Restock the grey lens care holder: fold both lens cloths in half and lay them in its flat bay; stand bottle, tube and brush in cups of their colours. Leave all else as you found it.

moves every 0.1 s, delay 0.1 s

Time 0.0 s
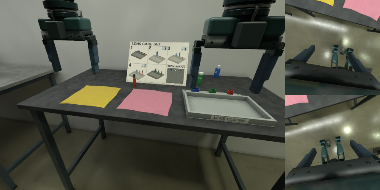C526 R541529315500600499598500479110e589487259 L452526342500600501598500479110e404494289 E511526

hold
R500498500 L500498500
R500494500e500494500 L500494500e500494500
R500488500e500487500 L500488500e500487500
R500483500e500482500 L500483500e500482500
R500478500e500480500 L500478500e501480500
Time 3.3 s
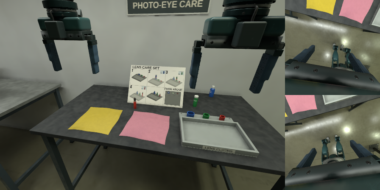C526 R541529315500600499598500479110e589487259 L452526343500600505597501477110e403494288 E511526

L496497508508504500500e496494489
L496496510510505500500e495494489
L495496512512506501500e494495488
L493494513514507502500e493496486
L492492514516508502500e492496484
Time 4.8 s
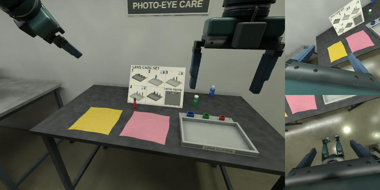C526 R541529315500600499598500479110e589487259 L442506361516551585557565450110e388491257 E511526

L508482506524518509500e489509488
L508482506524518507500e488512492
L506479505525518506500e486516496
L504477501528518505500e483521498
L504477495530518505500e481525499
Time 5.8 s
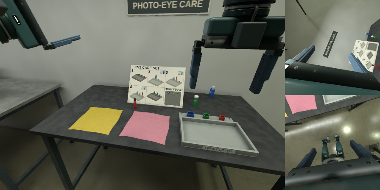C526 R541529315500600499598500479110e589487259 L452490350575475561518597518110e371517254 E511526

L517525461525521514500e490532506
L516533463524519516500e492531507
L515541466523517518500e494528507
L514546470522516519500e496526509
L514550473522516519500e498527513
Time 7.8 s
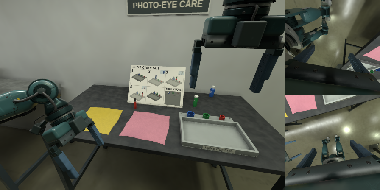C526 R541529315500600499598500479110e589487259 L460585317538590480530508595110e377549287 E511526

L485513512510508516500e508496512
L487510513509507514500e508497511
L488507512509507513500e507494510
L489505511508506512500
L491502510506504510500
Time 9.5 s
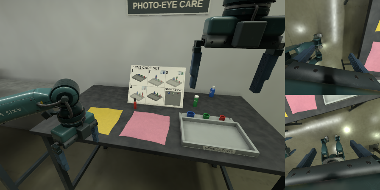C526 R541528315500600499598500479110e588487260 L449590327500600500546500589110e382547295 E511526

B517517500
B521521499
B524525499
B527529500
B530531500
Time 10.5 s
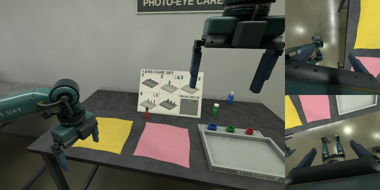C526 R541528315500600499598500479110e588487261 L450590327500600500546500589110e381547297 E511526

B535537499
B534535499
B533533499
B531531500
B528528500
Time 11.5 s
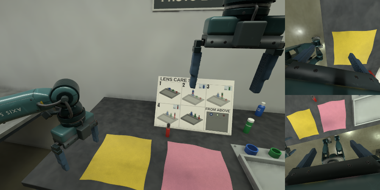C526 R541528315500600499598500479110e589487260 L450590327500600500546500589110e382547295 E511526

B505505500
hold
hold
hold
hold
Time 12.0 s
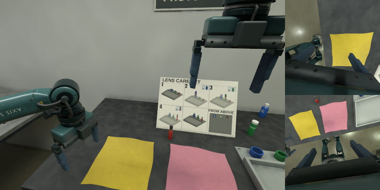C526 R541528315500600499598500479110e589487259 L450590327500600500546500589110e383547295 E511526

hold
hold
hold
E494508
E478528
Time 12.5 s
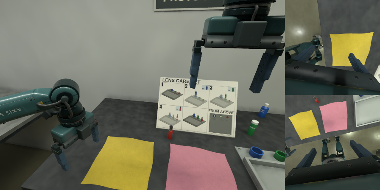C526 R541528315500600499598500480110e589487260 L449590327500600500545500589110e383546294 E511527

E461550
E454558
E464545
hold
hold
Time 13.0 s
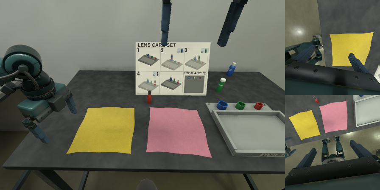C540 R524523323500600499600500498110e581482278 L431585318500600500528500596110e372541273 E500540

hold
hold
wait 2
R495509502500505500496 L499502503500499500496
R490518505499510501490 L499504507500498499490
R487525508499514501500 L498506510500498498500
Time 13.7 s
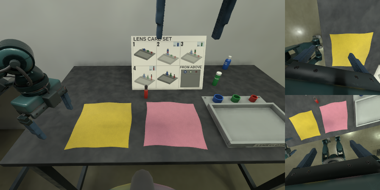C540 R521526324500600499600500494102e580482280 L430585318500600500526500597102e372542272 E500541

R484530509499517501493 L497507511500497499493
R483532509499518501500e487503510 L497507511500497499500
R483532509499518502494e486503509 L498507512500497498494
R483532509499518502500e486505510 L498508512500497498500
R483531509499518502493e486506512 L498507512500496499493
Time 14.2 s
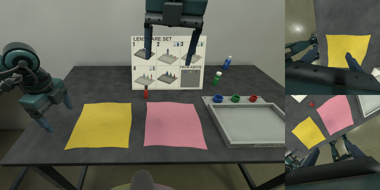C540 R513542329497600497593502462087e573484286 L429589325503600500521499598087e373543274 E500541

R483531510499518502500e485507512 L498507512500496499500
R483532510499517502494e484508512 L497507512500497498494
R482532509499518501500 L497507511500497498500
R482531509499518501493 L498507511500497498493
R483532509499518502500 L498507512500497499500
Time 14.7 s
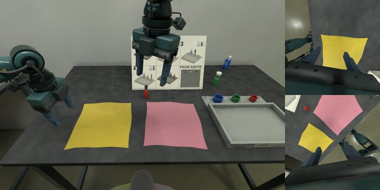C540 R503560335494600496574502433070e563489293 L428593331506600500514499599070e374545276 E500541

R484532510499518502494 L497507512500497499494
R483531510499518502500 L498507512500497498500
R482531509499518501494 L498507512500496498494
R482532509499518501500 L498507512500496498500
R483532510499518502493e488523514 L497507512500497499493
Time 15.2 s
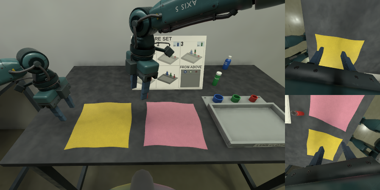C540 R494578340491599497546501411055e553497300 L427597338510600500507500600055e376546279 E500541

R483532510499518502500e488524514 L498507512500497499500
R483531510500517502494e486523512 L498507512500497498494
R482531509500517501500e485525511 L497507511500497498500
R483530509499517501496e487527510 L497507511500497499496
R487525508499514502500e489522508 L498506510500497499500
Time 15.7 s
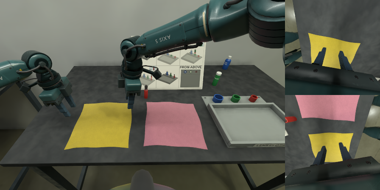C540 R484595345487599499514500401038e546512307 L426600344513599500502500600038e379548282 E500541

R491518506500510501500e493517505 L499504507500498499500
R495509503500506500500 L500502503
hold
hold
hold
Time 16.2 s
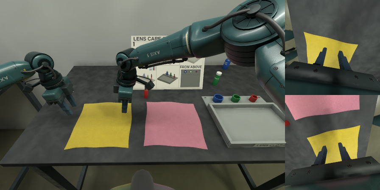C540 R481602347486599499501500400038e544516308 L425602347514599500499500600038e379549282 E500541

hold
R499511499e501509503 L501509499
R498522498e503518505 L504519497
R498530497501500501500 L506527496
R498531497 L505529496
R498529496e497520504 L504527497
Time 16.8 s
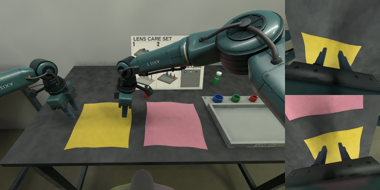C540 R480612346486599500501500400038e544524310 L427611346514599500500500600038e380552282 E500541

R498524498e500522504 L502522499
R500520500 L500519499
R500516500 L500516499
R500509500 L500509500
R500503500
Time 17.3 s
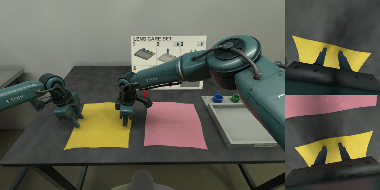C540 R479624345486599500501500400038e543532311 L428622345514599500499500600038e381556282 E500541

hold
L500500500
hold
R500501500 L500502500
R500503500 L500503500
R500504500 L500504500
R500505500 L500505500
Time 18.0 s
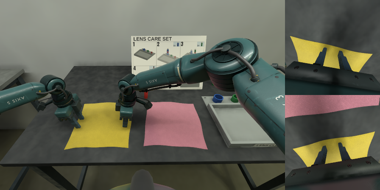C540 R479624346486599501501501400038e543533311 L428622346514599500499500600038e381556283 E500541

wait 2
R500504500 L500504500
hold
R500504500499500500500
hold
L500504499
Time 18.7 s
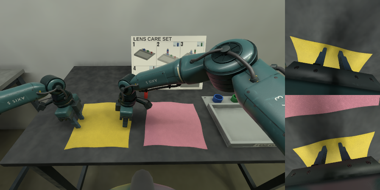C540 R479624346486599499501500400038e543533312 L428622346514599501499500600038e381556283 E500541

hold
R500504500500500499500
R500504500499500499490 L500504499499500500490
R500504500499500500490 L500504500499500500490
R500504500500500500490 L500504500499500500490
R500504498500500500490 L500504499500500500490
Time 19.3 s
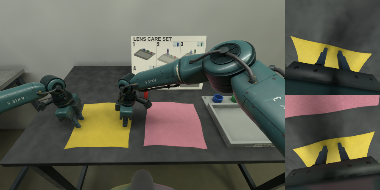C540 R479624346486599499501499400028e542534311 L428622346514599501499499600028e381556283 E500541

R500504499500500500490 L500504498500500500490
R501504500500500500490 L499504499499500500490
hold
L500505500
hold
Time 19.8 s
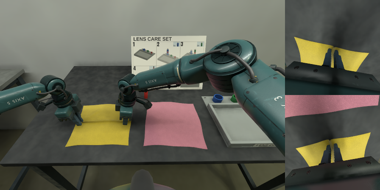C540 R479624346486599500501500400011e543533312 L428622346514599501499499600009e381556283 E500541

hold
R500502501499501500495 L500503500500500500495
R500501501499501500495 L500502500500500500495
R500500500 L500501500
R500498500 L500498500
R500490500 L500491500
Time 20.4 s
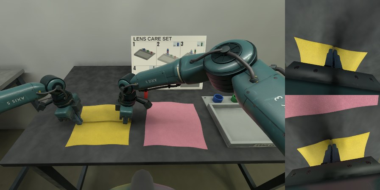C540 R479624346486599499500499400003e543533311 L428622345513599501499499600002e381556282 E500541

R500481500 L500481500
R501469500 L500468500
R501459499500499499500 L499458501
R501452500 L499453500499499500500
R501451500 L500451500
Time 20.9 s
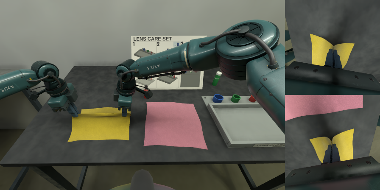C540 R480605346486599499501499400003e546522310 L428604345514599500499500600002e379550282 E500541

R501451500 L500451501
R501455500500499500500e504475492 L499455501
R501465500 L499465501500499499500
R501476500 L499475500
R500488500 L499488500
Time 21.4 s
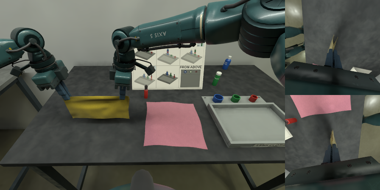C540 R480584346486599499502499400003e549511306 L427582345515599501498500600002e379543283 E500541

hold
hold
hold
hold
hold
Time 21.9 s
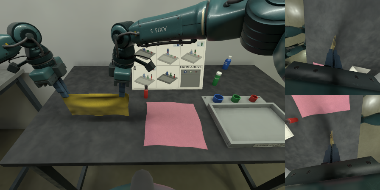C540 R480583345486599499502499400003e549510306 L427581345515599500498500600002e379542283 E500541

hold
R501500500
hold
B500498500
B500495500
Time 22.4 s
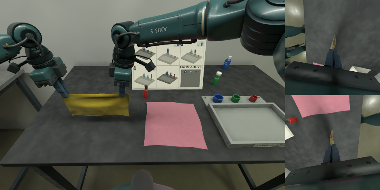C540 R480583345486599499502499400003e549510306 L427581345515599500498500600002e380542283 E500541

B500491500
B500487500
B499483500
B499480500
B500477501
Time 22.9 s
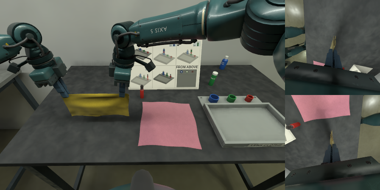C540 R480583345486599499502499400003e549510306 L427581345515599500498500600002e379542283 E500541

B500474501
B500471500
B500469500
B499467500
B499465501
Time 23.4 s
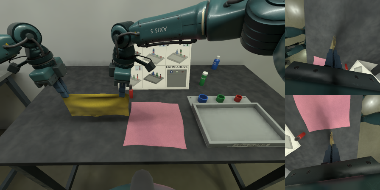C540 R480583345486599499502499400003e549510306 L427581345515599500498500600002e379542283 E500541

B499464501
B500463500
B500463500
B500462501
B499462501
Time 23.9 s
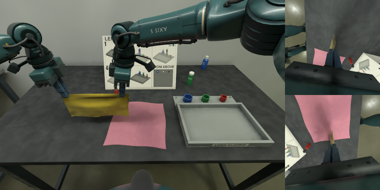C540 R480583345486599499502499400003e549510306 L427581345515599500498500600002e379542283 E500541

B499463500
B499464500
B500466500
B500468500
B500470501
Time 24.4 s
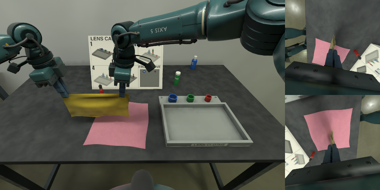C540 R480583345486599499502499400003e549510306 L427581345514599500498500600002e379542283 E500541

B499472501
B499475500
B500478500
B500481500
B500485500
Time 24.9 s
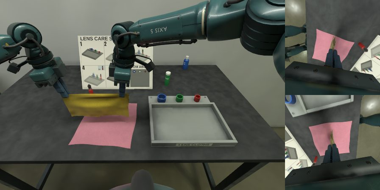C540 R480583345486599499502499400003e548510306 L427581345514599500498500600002e379542283 E500541

B500489500
B500492500
L499500500
hold
hold
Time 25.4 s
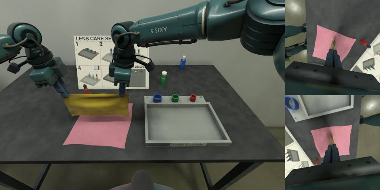C540 R480583345486599499502499400003e549510306 L427581345514599500498500600002e379542283 E500541

hold
hold
R500500500 L500500500
hold
hold
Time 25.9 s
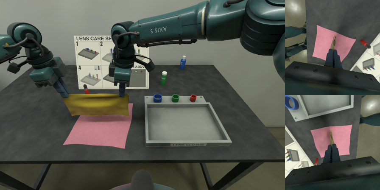C540 R480583346486599499502499400003e549510306 L427581345514599500498500600002e379542283 E500541

hold
hold
hold
hold
hold
R514500502 L513500502
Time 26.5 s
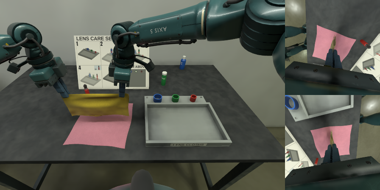C540 R480583345486599499502499400003e548510306 L427581345514599500498500600002e379542283 E500541

R528500505 L528500505
R541499508 L541499508
R548500509 L547500509
R551500509 L550500509500501500500
R552500509500501500500e539497492 L551500510
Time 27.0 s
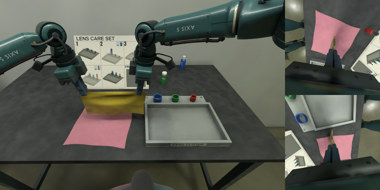C540 R501583349486599499502499400003e567509305 L449581349514599500498500600002e391543295 E500541

R552500509e536498491 L551500510
R552500509500500499500e535500490 L551500510
R552500509e533502489 L551500509
R551499509 L551500509
R551500509500501499500 L551500510500501500500
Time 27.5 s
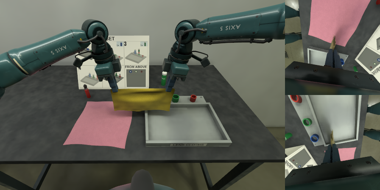C540 R530583354486599499501500400003e586510299 L478581354514599500499500600002e412542308 E500541

R552500509 L551500510
R552500509 L551500510
R552500509e522505488 L551500510
R551502509e521510489 L551502510
R549505509e521516490 L548505509
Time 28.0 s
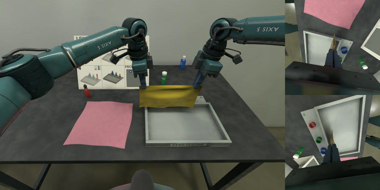C540 R558583358486599500500500400003e600514293 L506581359514599499500501600002e441540313 E500541

R537517506 L536517506
R523528502501501499500 L522528502502501500500
R510533493505501499500 L509533494505501500500
R503530485509500500500 L501530486509500500500
R501525478512500500500e528513475 L499526479512499500500
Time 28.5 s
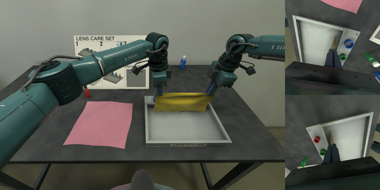C540 R570597356486599506500506400003e609522288 L518595357514599506500494600002e447546312 E500541

R500521475514500500500e530514470 L499522475514500500500
R500520474514500500500e528517469 L499521474514500501500
R500519475514500500500e524518470 L499519475514500501500
R500518478513500500500e521519471 L499519477513500500500
R500516481512500500500e517519474 L499517481512500500500
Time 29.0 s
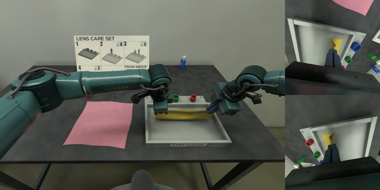C540 R570608343487594532500532405003e623531272 L517606344514594532500468595002e436551312 E500541

R500516483512500500500 L499517483512500500500
R501516485512500500500 L500516484511500500500
R501517485512500500500 L500517484511500501500
R500516485512500500500 L500516485511500501500
R500513487510500500500 L500513487510500500500
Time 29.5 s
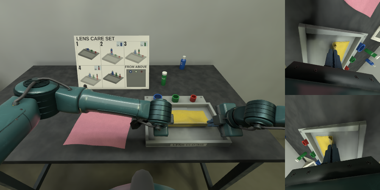C540 R570617334487584552500553415003e628540260 L517615335514584552500448585002e436556311 E500541

R500510490508499500500 L500510489508500500500
R501506495 L500506494504500500500
R500502499501500500500
hold
hold
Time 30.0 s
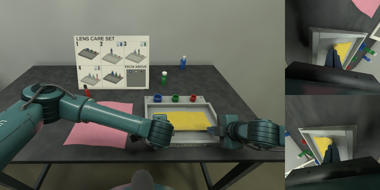C540 R570620331486580558500559419003e629542257 L517618332514580558500442581002e437558311 E500541

hold
hold
R501500500500500500511 L500500500501500500512
hold
hold
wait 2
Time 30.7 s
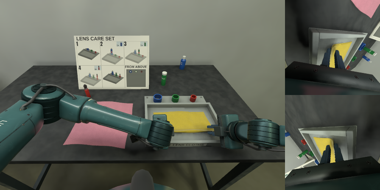C540 R570620331486580558500559419014e629542257 L517618332514580559500441581014e437558311 E500541

hold
R501489495500500501505 L498489495499500500504
R502478491500500501512 L496477492498500500512
R503472498496500500500 L496471499495500500500
R502471509490500499510 L496471510490500501509
R498472520485500500500 L493473521485500501500
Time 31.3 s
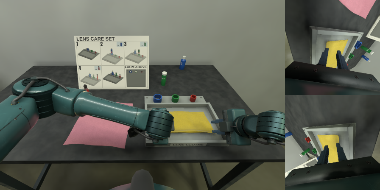C540 R571609331486584552500553415034e630539254 L516607332514585552501448585035e434552312 E500541

R491476525482500500504 L488476526483500500503
R475481522484500500500 L474482523484500499500
R459487516487501500500 L459489518487501500500
R450494509490501500500 L450496513491501500500
R446499505493501500500 L447501508493501500500
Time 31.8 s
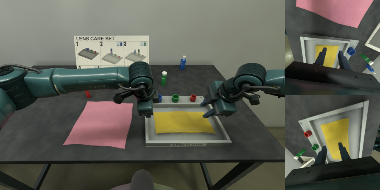C540 R555600341486595528499528404038e618531278 L499598343514595528501472596038e418546309 E500541

R446502503494501501500 L447503505494501500500
R446502503495501501500 L447503505494501501500
R446502502494502500500 L447503505494501501500
R445501502494501500500e454495533 L446503505494501500500
R444501503494501501500 L445503505494501500500
